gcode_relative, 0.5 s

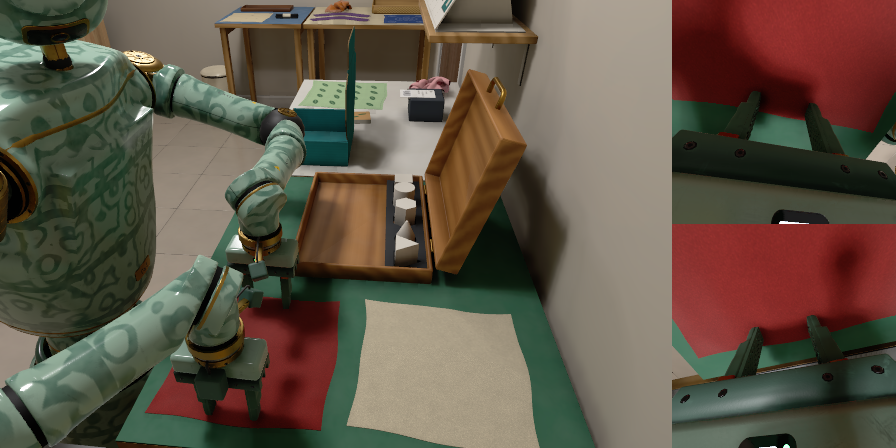R 424 -288 794, 0 0 -100, 100 -4 0, 54. L 428 -72 794, 0 0 -100, -100 4 0, 54. Base. Camera 612 -658 1360, -9 82 -56, 100 10 -1

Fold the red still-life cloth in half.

T1 G91 G1 X-0.1 Y0.0 Z2.0 A-0.1 B-0.1 C0.0 S56.7
T2 G91 G1 X0.2 Y-0.3 Z-2.3 A0.0 B0.0 C0.0 S54.2
